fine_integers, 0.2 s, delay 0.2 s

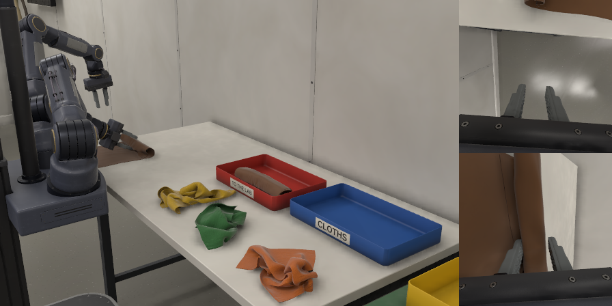R 426 263 834, 86 1 -51, 51 0 86, 39. L 413 526 942, 10 1 -100, -100 0 -10, 30. Base. Camera -380 -1702 1504, 51 79 -33, 84 -55 -2
42590,26334,83382,15867,16014,9145,3860,41317,52580,94223,-21741,21632,-969,3020,0,0,0

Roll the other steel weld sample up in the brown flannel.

41409,26342,84223,15979,16055,9056,3894,41310,52582,94231,-21744,21635,-969,3020,-13,1,-1
